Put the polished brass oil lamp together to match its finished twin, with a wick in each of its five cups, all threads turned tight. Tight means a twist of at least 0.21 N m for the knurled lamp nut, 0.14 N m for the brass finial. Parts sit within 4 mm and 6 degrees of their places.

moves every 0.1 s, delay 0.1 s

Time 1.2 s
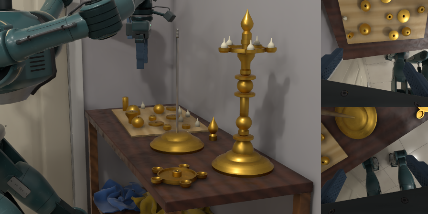C513 R485557630500600500494500400110e463519560 L472545732500600499495499400110e403508755

hold
R500498500 L500498500
R500493500e500493500 L500493500e500493500
R500487500e500486500 L500487500e500486500
R500481500e500481500 L500481500e500481500
R500476500e500478501 L500476500e500478499
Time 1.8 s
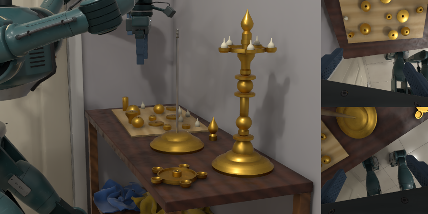C513 R485553630500600500494500400110e463516560 L472541732500600499495499400110e403505755

R500474500e500477501 L500474500e500476499
R500476500e500477500 L500475500e500477499
R500478500e500478500 L500478500e500478500
R500479500e500478500 L500479500e500479500
R500479500e500479500 L500479500e500479500
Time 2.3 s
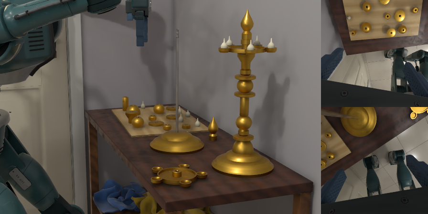C513 R485540630500600500494500400110e463504560 L472528732500600499495499400110e403493755

R500479500e500479500 L500479500e500479500
R500479500e500479500 L500480500e500479500
R500480500e500480500 L500480500e500480500
R500481500e500481500 L500481500e500481500
R500481500e500481500 L500481500e500481500
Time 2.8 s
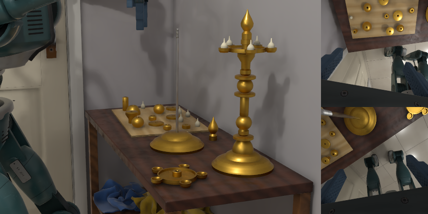C513 R485529630500600500494500400110e463493560 L472517732500600499495499400110e403482755

R500481500e500480500 L500481500e500480500
R500480500e500480500 L500480500e500480500
R500482500e500481500 L500482500e500481501
R500487500e501484499 L500487500e500484502
R500494500e501491499 L500494500
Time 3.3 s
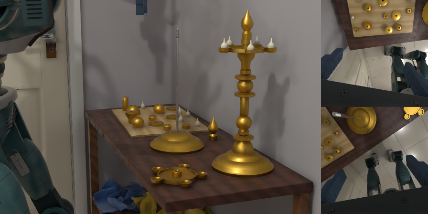C513 R485519630500600500494500400110e463483560 L472507732500600499495499400110e403471755

R500499500
hold
hold
hold
hold
B502497503
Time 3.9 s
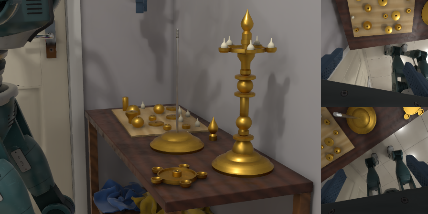C513 R485518630500600500494500400110e463481560 L472507732500600499495499400110e402469755

B505490509
B508481516
B511474522
B514471525
B514470526
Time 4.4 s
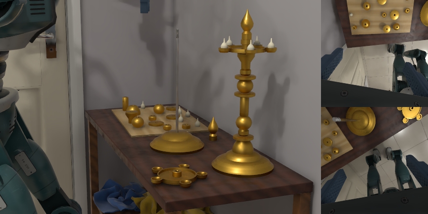C513 R488518626500600500499500400110e469481557 L470507728500600499500499400110e400469749

B513473524
B510478519
B506486512
hold
hold
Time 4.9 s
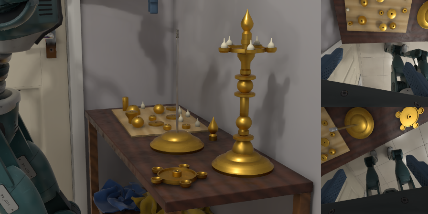C513 R493518622500600500506500400110e480481551 L468507722500600499507499400110e396469737

hold
hold
hold
hold
hold
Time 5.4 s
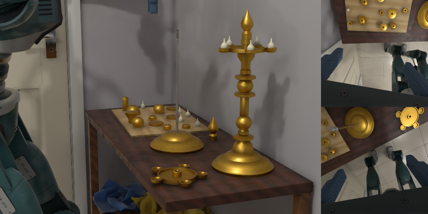C513 R493518622500600500506500400110e480481551 L468507723500600499507499400110e396469737

R499501496 L500505501500499499462
R498503491500501500500e498496489 L500509501501499498500
R497504488e497494485 L499513502501498497500
R497504485500502500500e497495484 L499516502501498497500
R496506480500502500500e497499479 L499522504501497496500
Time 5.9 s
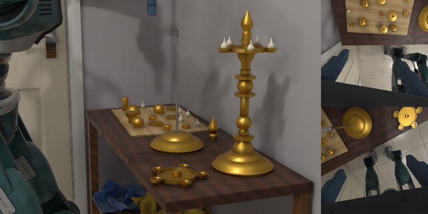C513 R492520618500600500505500400110e479479547 L467511723503600500509500400086e395473739

R495507475500502500500e496502474 L498526505502496495500
R493508472500502500500 L498528505502495494500e492539510
R493508471500503501500 L499528504502496494500e487520504
R493509471500503501500 L499529503502496494500e480495497
R493509470500503500500 L498530504502495494500e477482493
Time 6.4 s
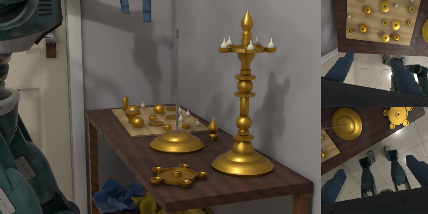C513 R489524605500600500500500400110e477481533 L467525725513599504516502401072e391488743

R493510467500503500500 L497533505502495494500
R491512459499504500500 L497541507502494492500
R489515451499504500500 L497548508503493490500
R488516447500505500500 L497552508503492489500
R488516447500505501500 L497552508503492489500e498492497
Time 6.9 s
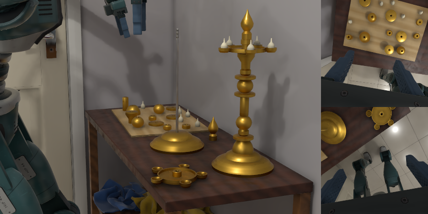C513 R485530583501600500493500400110e470486513 L466547729526596512528504404072e380480739

R489516447499505501500 L497552508503492489500e505498500
R489516447499505500500 L496552508503492490500
R488516447500505500500 L496552508503492490500
R488515447500505500500 L497552509504492489500
R488515447499505501500 L497552509504492489500
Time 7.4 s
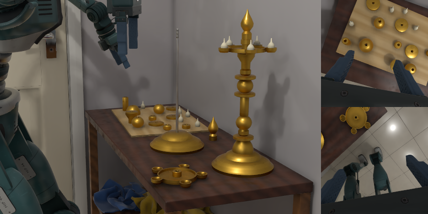C513 R479539555501600501484501401110e449495489 L464575733541588522542503409072e382482740

R489516447499505500500 L497551508503492489500
R489516447500504500500 L497547508503492490500
R489515449500504500500 L498538507503493492500
R490513456499504500500 L499524504502496495500
R493510466499504500500 L499513502501498497500
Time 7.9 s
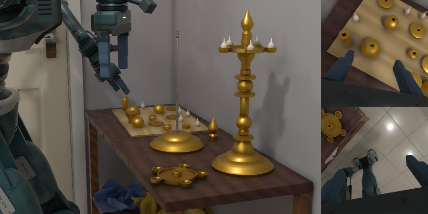C513 R473547527500600501476501403110e420501477 L462599737552579533554501416072e390498744

R496506479 L500508502
R498503490 L500507502501499499500
R499502494 L500506501501499499500
R499502494500501500500 L499505501500499499500
R498502493
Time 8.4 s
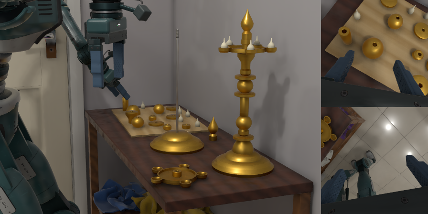C513 R471550518500600500473500404110e410502475 L462603738553577535555500417072e392502745

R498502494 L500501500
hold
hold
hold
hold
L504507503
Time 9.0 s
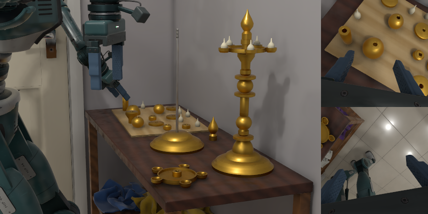C513 R470551516500600500472500404110e408503475 L462603738554577535555500417072e392502745

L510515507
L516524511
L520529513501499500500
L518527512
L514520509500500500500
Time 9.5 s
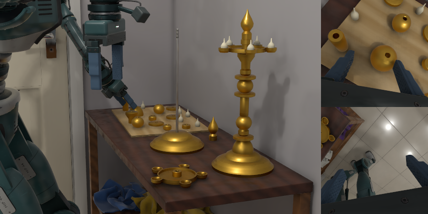C513 R470550516500600500472500404110e408503475 L469613743554576536556500417072e398511744

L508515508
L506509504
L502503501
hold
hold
